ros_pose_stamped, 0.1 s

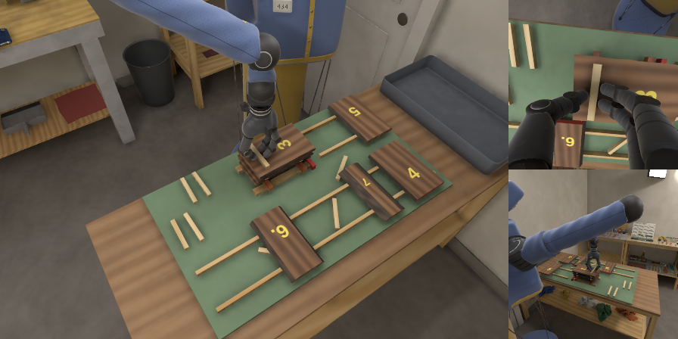R 602 -200 143, 0 -1 -100, -45 89 -1, 18, tips 0 -20 176, 15 21 178, -15 20 178. Base. Camera 1326 -326 1032, -59 9 -80, 14 99 1
pose: {position: {x: 0.6017, y: -0.2001, z: 0.1434}, orientation: {x: -0.232, y: 0.973, z: -0.004, w: 0.001}}
gripper: {position: 0.0185}
thumb: {thumb_x: 0.0000, thumb_y: -0.0204, thumb_z: 0.1761}
index: {index_x: 0.0152, index_y: 0.0213, index_z: 0.1776}
middle: {middle_x: -0.0152, middle_y: 0.0199, middle_z: 0.1777}
base: {forward: 0.0000, left: 0.0000, turn_left: 0.000}

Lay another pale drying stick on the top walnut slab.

pose: {position: {x: 0.6021, y: -0.1991, z: 0.1530}, orientation: {x: -0.236, y: 0.972, z: -0.003, w: 0.000}}
gripper: {position: 0.0588}
thumb: {thumb_x: 0.0000, thumb_y: -0.0434, thumb_z: 0.1761}
index: {index_x: 0.0152, index_y: 0.0433, index_z: 0.1776}
middle: {middle_x: -0.0152, middle_y: 0.0429, middle_z: 0.1777}
